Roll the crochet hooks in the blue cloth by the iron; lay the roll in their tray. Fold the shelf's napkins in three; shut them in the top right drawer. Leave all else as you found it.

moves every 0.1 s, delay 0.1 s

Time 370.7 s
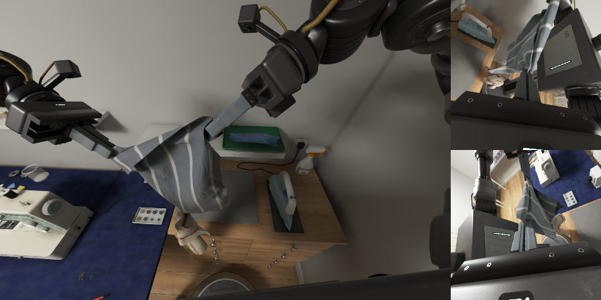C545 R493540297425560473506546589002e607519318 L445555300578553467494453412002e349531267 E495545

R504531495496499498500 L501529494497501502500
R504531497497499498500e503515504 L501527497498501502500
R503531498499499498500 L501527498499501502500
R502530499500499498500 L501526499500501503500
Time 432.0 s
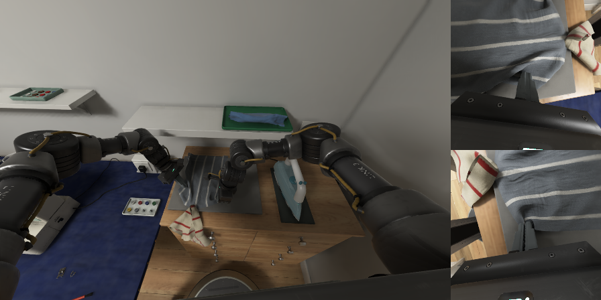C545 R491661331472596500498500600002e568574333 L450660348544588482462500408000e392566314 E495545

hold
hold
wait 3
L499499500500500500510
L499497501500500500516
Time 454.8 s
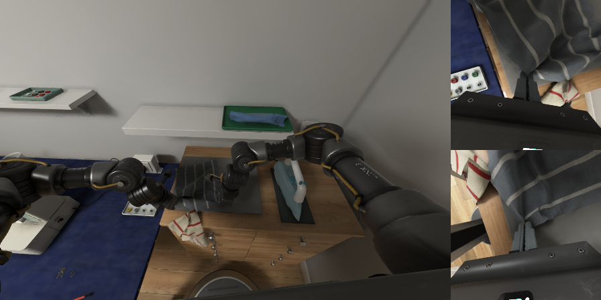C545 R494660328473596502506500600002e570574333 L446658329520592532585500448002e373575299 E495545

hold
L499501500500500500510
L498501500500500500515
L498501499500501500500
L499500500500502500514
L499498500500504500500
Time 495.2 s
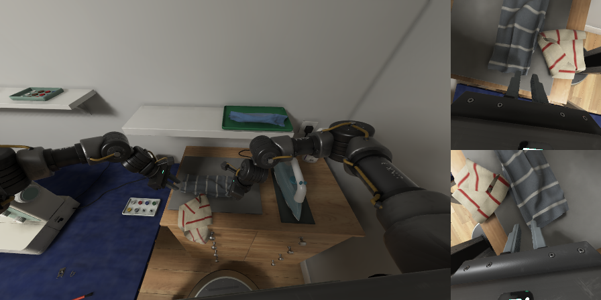C545 R501647332466592519536494593022e584570331 L446646341546588505499507400022e370565298 E495545

R490498485497516500500 L497494497498498499500
R490500486498516500504 L497495497498497499500
R489501486498516500500 L497496496499498499503
R488503486499515500500e465493504 L497497496499498499500
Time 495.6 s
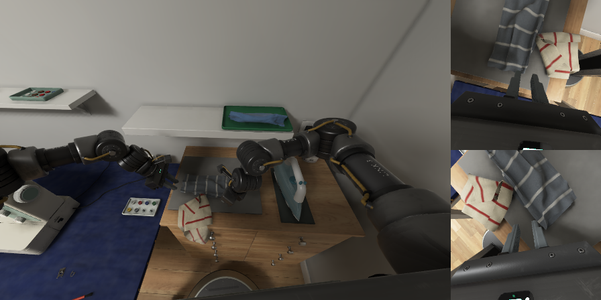C545 R497647326470593523556497583026e572570333 L445644339548588505502504400025e368564297 E495545

R488504486499516500500e460486504 L497497496498498499500
R488505486499516500500e457482503 L497497496498498499500
R487507485499516500500e455485501 L497498496499498499500
R486508486499516500503e454487498 L497498496499498499503
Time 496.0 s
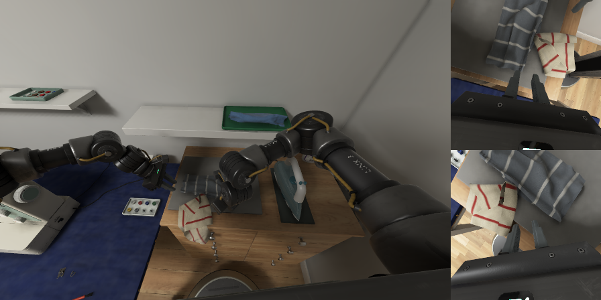C545 R492650320476593528574499568026e555564334 L444643338549587504505502400025e366564295 E495545

R485509486499515500500e453489494 L498498496499498499500
R486510486499514500504e456490493 L499498496499499499500
R489509488499512500500 L499499496499499499500
R492507491499509500500
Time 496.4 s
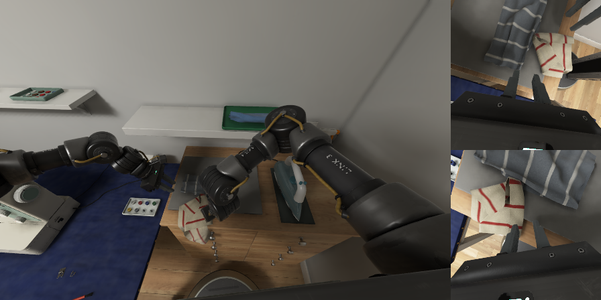C545 R486653315482593531586500552030e538561331 L443643336550587504507501400028e365564293 E495545

R496504495499505500500 L500500499
hold
R500500500
hold
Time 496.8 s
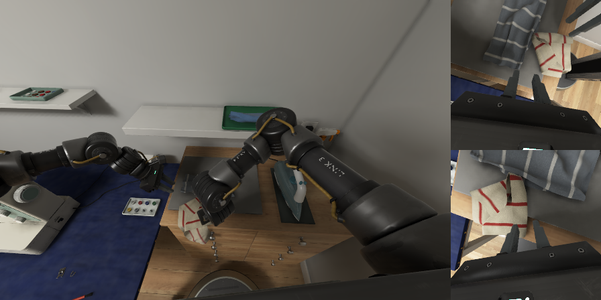C545 R485654314483593531588500548030e535562330 L443643336550586504507500400028e364564293 E495545

hold
R500506500500501500500
R500512499500502500500
R500514499500502500500 L500500500
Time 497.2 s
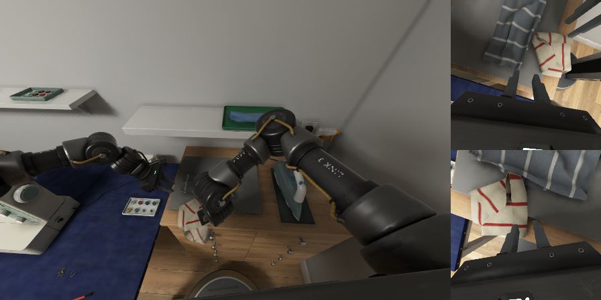C545 R485657314484594531589500546030e534564330 L443643336550586504507500400028e365564293 E495545

R499514499500502500500
R499513499500503500500
R499513499
R500508499
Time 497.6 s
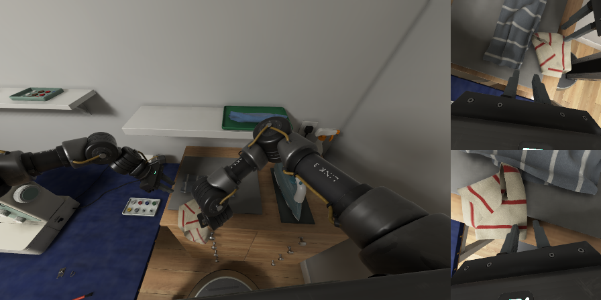C545 R484663313485594532590500543030e533569329 L443643336550586504507500400028e364564293 E495545

hold
hold
R500500500500501500500
hold
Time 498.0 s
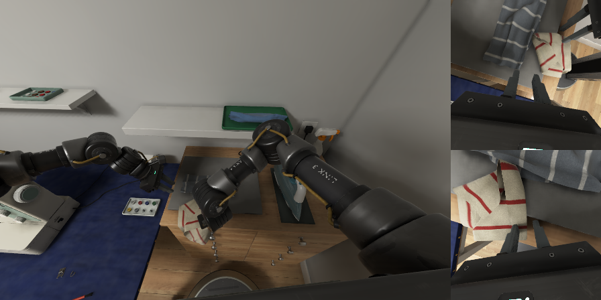C545 R484663313485594532590500543030e533570329 L443643336550587504507500400028e364564293 E495545

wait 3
R500501500500500500495
hold
R500501500500500500494
hold
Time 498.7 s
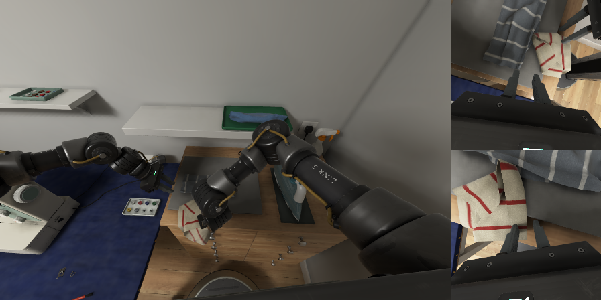C545 R484664313485594532590500543029e533570329 L443643336550587504507500400028e364564293 E495545

R501501500500500500496
hold
R501501500500500500495
hold
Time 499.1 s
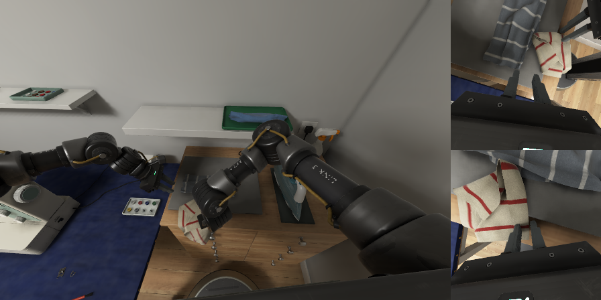C545 R484664313485593532590500543020e533570329 L443643336550586504507500400028e364564293 E495545

R501501500500500500495
hold
hold
hold
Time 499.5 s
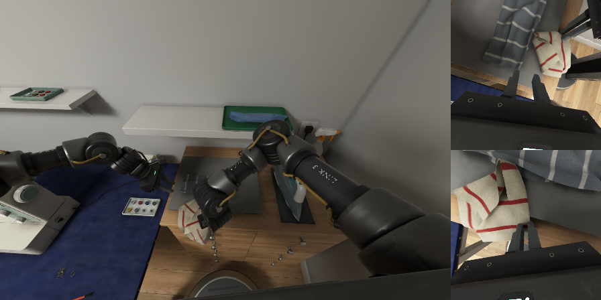C545 R484664313484593532590501543010e534570329 L443643336550586504507500400028e364564293 E495545

R500501500500500499497
hold
hold
hold
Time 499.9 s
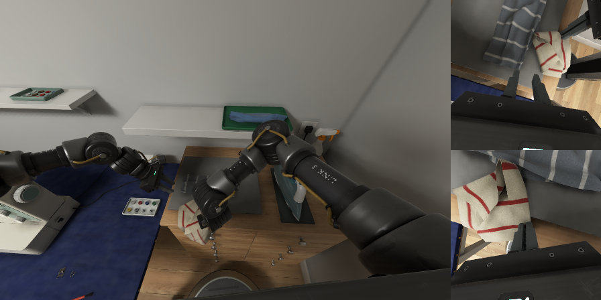C545 R484664313485594532590500543004e533570329 L443643336550586504507500400028e364564293 E495545

R501501501500500500497
hold
hold
R500501500
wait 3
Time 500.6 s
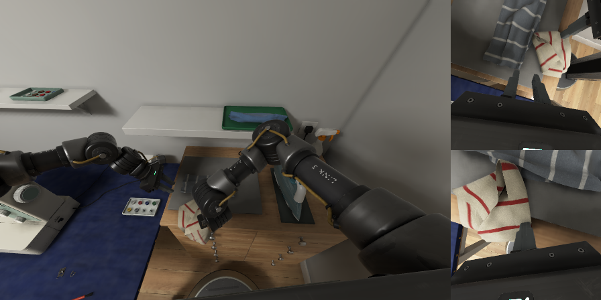C545 R484664313485594532590500543000e533570329 L443643336550586504507500400028e364564293 E495545

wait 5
R500498500
R500495500
R500492500499501500500
R499491500499502499511
R498493501499503499500
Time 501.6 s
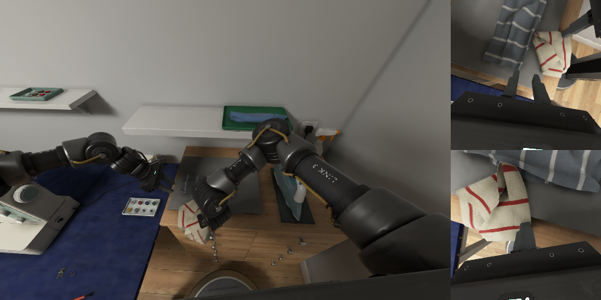C545 R484662313485594532591500542000e533569329 L443643336550586504507500400028e364564293 E495545

R497496500499503500521
R495498500499504500500
R494498500499504500510
R494499500499503500500
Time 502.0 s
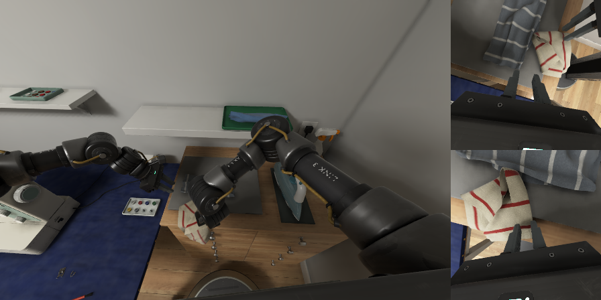C545 R483660313488594531593500537026e531567328 L443643336550587504507500400028e364564293 E495545

R495500500
R498500500500501499500
hold
hold
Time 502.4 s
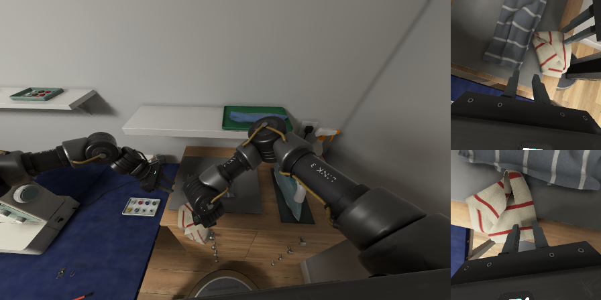C545 R481659313489595530594500535026e529567328 L443643336550586504507500400028e364564293 E495545

hold
R500504500
R500508500
R500511500
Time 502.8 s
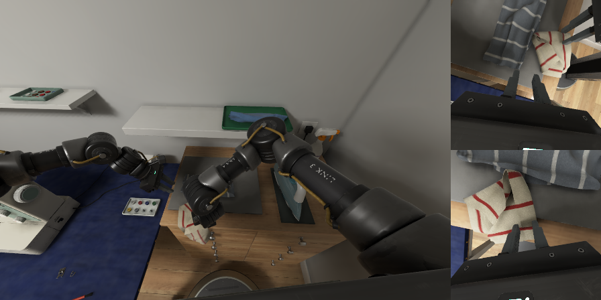C545 R481661313489595530594499535026e529567328 L443643336550586504507500400028e364564293 E495545

R500510500
hold
hold
R500501500
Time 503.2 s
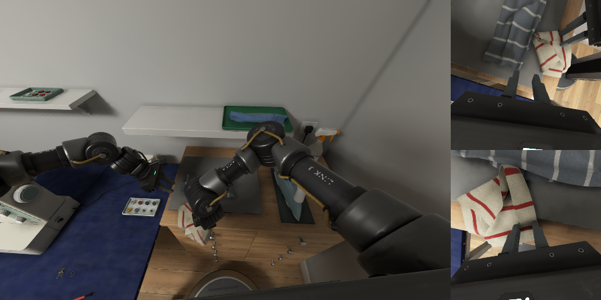C545 R481664313489595531594499535026e529570327 L443643336550586504507500400028e364564293 E495545

hold
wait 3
R500501500500500500495
R499501500
R499501499500500500494
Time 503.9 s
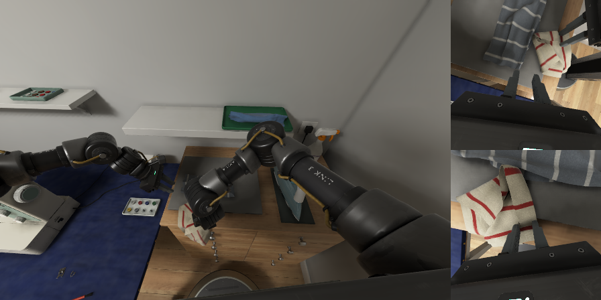C545 R481664314489595531594500535026e529570327 L443643336550586504507500400028e364564293 E495545

R499501499500500500494
R499501499
R499501500500500500495
R498501500
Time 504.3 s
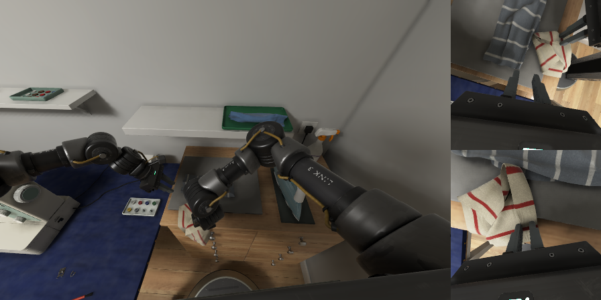C545 R480664313489595531594500535016e529570327 L443643336550586504507500400028e364564293 E495545

R498501500500500500497
R498501499
R499501499500500500497
hold
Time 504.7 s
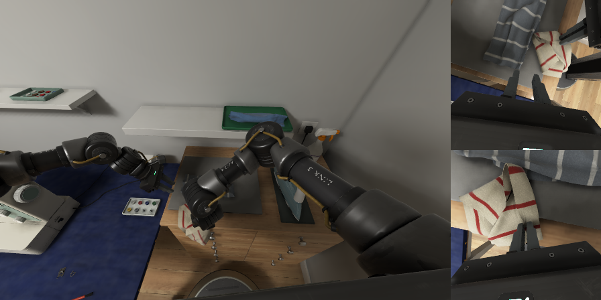C545 R480664313489595531594500535007e528570327 L443643336550586504507500400028e364564293 E495545

hold
hold
hold
R499503500
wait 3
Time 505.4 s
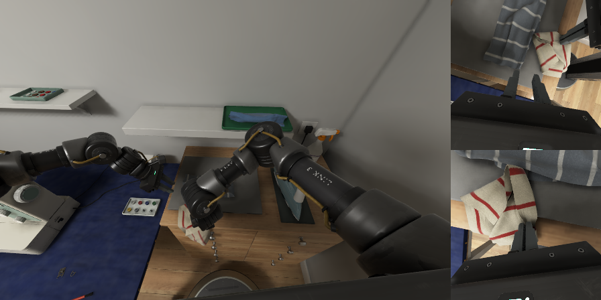C545 R479663313489594531594499535003e528570327 L443643336550587504507500400028e364564293 E495545

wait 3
R500499500500499500500
R501495500500497501500
R503491501500496501497
R505487502501495501500
R506486503501492501500e510484506
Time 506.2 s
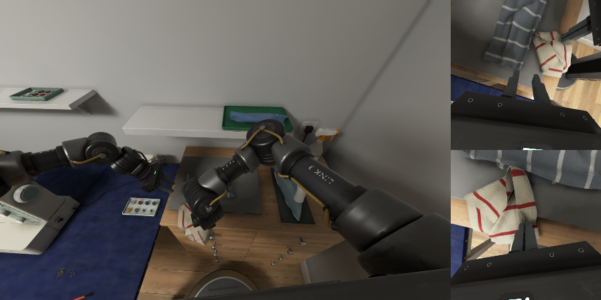C545 R480661313487594531593500538002e529568328 L443643336550586504507500400028e365564293 E495545

R508488503501490501504e514485507
R511490504501488500500e520490508
R512491506501487500500
R513492507501487501500
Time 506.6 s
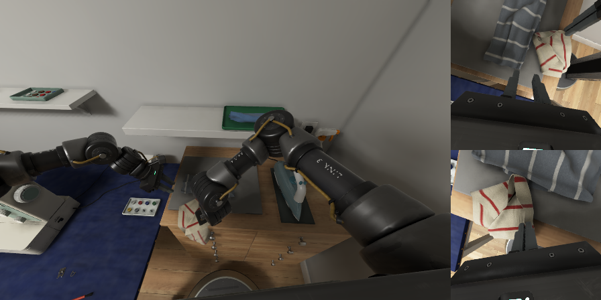C545 R484656315482594530585500552002e538563331 L443643336550586504507500400028e365564293 E495545

R514494508501487501500
R513496508501486501500
R512498509501485502500
R512499509501485502500
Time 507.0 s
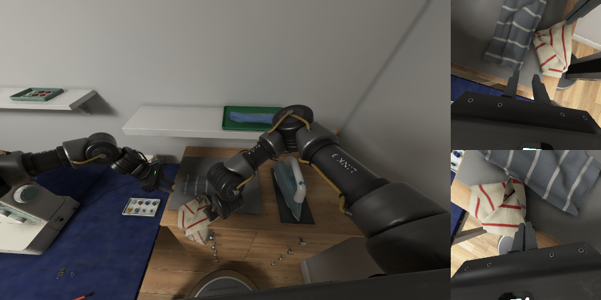C545 R489653318475593527573500568002e552562334 L443643336550586504507500400028e364565293 E495545

R512500510501484502500
R511500511501483501500
R510500511501483501500
R509501511501483501500
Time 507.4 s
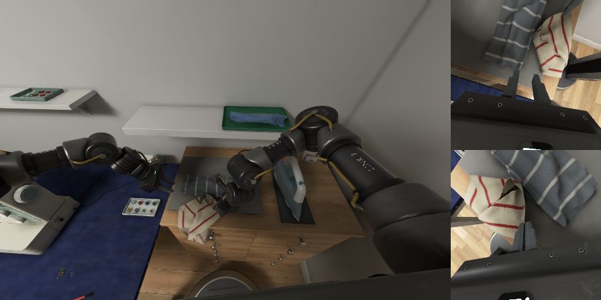C545 R494653322467592522556500583002e568563335 L443643336550587504507500400028e364565293 E495545

R508502511501483501500
R507504511500484501500
R507506511500485501500
R505506509500487500500
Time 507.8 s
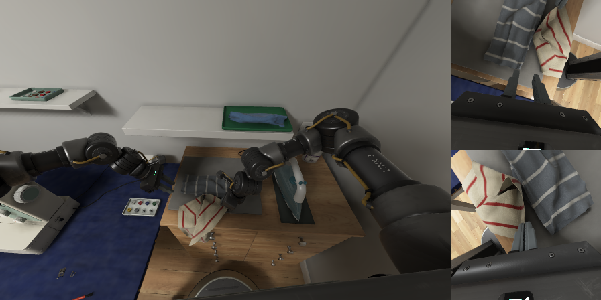C545 R497654326462591515537500593002e577564334 L443643336550586504507500400028e364565293 E495545

R503505506500490500500
R502503503e503498500
R501501501500498500500
hold
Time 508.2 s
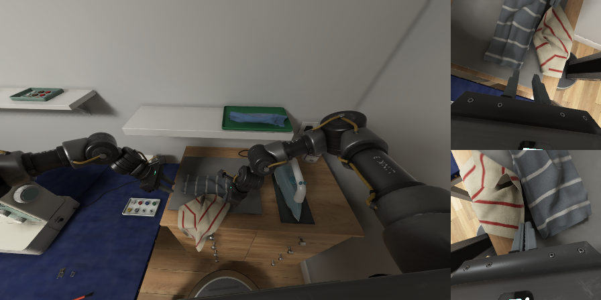C545 R499656329460591510524500597002e581564333 L443643336550587504507500400028e364564293 E495545

hold
R500500500
hold
hold
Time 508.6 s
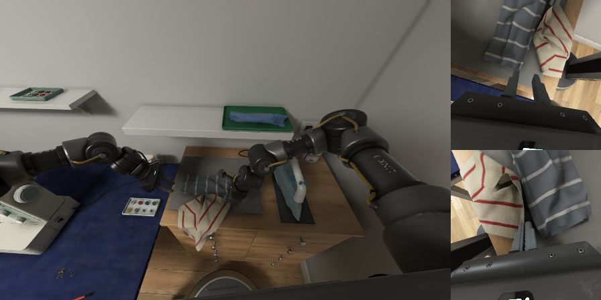C545 R499656330460591509523500597002e581564333 L443643336550586504507500400028e364564293 E495545

hold
hold
hold
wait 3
R500498502 L503500499499496501500
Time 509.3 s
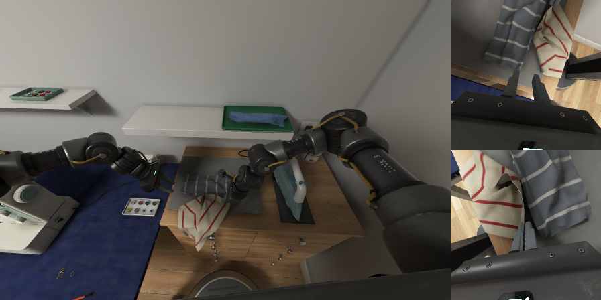C545 R499656329460591509523500597002e581564333 L443643336550586504507500400028e364564293 E495545

R500496503499499501500 L507501498499492502500
R500494505499498501500 L511502497499489503500
R501493506498497502500 L513504496499486504497
R501493508498497502500 L514504495499485504500
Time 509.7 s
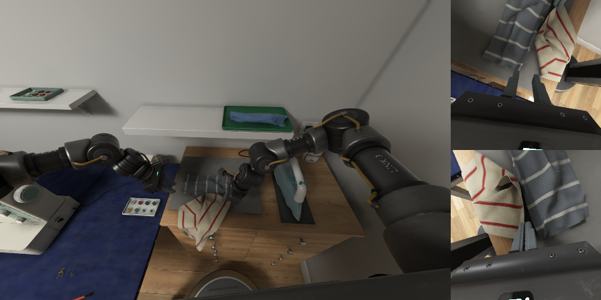C545 R498654331459591508521501598002e582563333 L446643335546588509520499402028e366566295 E495545

R501494509498497502500 L515505495499484504500
R500496508498497501500 L515506495499484505500
R500497508498497501500 L515507494498484505500
R500498508498497502500 L515507493498484504500
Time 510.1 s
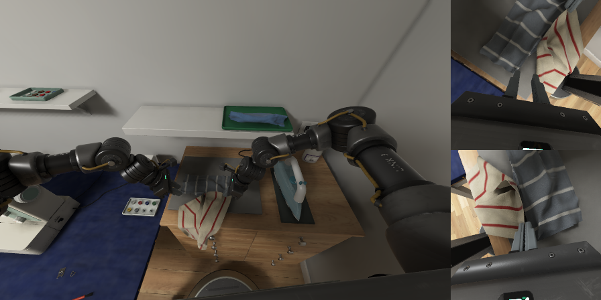C545 R499652334457590503517505598002e584561333 L452646333537591517542499409025e372568300 E495545

R501499508497496502500 L515507492498485504500
R501500508497496502500 L515508492498485504500
R501500508497496502500 L515509491497485504500
R501502508497496502500 L515510491497485504500e531500520
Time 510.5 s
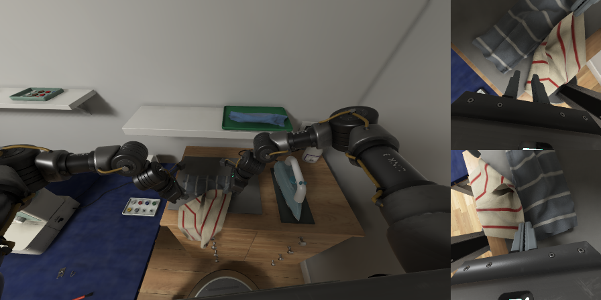C545 R499652338455589497512509599002e585562332 L458649330528594521561499421025e381570307 E495545

R500502508497496502500 L515510491497486504500e531501519
R500503506498497502500 L512509492498489503500
R501502504498498501500 L509507494498492502500
L504503496
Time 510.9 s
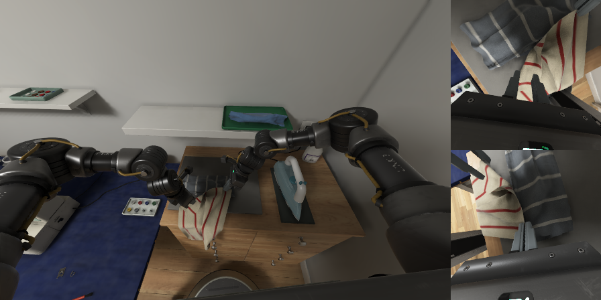C545 R499653341452588492507513599002e585562332 L463653326520596522573500432025e390570312 E495545

hold
R499500500 L500500499500500500500
hold
hold
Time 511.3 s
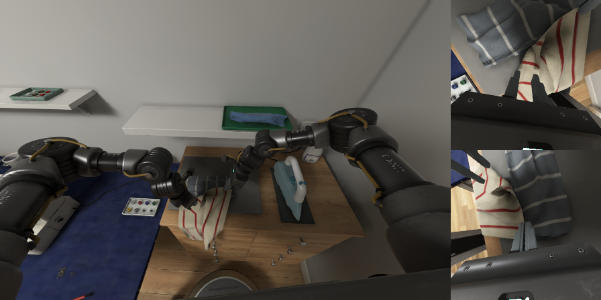C545 R499653341452587490506514599002e585563332 L464654325519596521576500435025e393571313 E495545

hold
hold
L500503500
L500506500
L501509499
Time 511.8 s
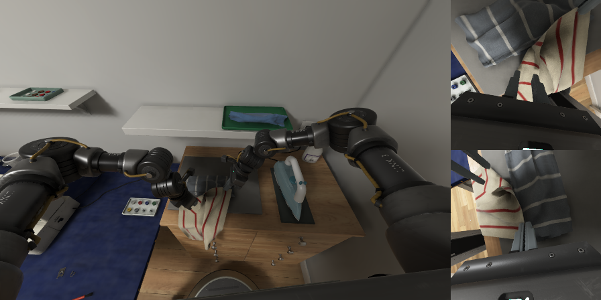C545 R499653341452587491506514599002e585563332 L464654325519596521576500435025e393572313 E495545

L501511499
L501512499
L501511499
L501509499
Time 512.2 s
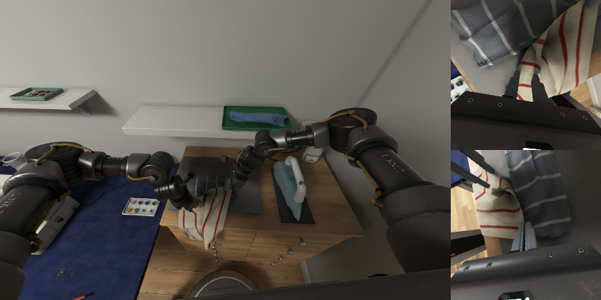C545 R499653341452587491506514599002e585563332 L465659325519596521576500435025e393576312 E495545

L501507500
L500504500
L500502500500500500497
hold
